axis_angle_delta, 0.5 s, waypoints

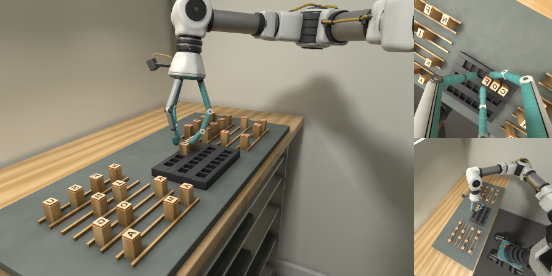R 524 -162 80, 1 20 -98, 0 -98 -20, 32, tips 0 -22 199, 20 11 200, -20 11 199. Base. Camera 154 386 339, 45 -82 -36, -88 -48 -1

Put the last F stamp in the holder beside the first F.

position: 6.8 19.4 0.9; rotation: -0.98 0.17 0.07 2.7; gripper: 3.3; thumb: 0.0 0.0 0.0; index: 0.0 0.0 0.0; middle: 0.0 0.0 0.0
base: 0.0 0.0 0.0
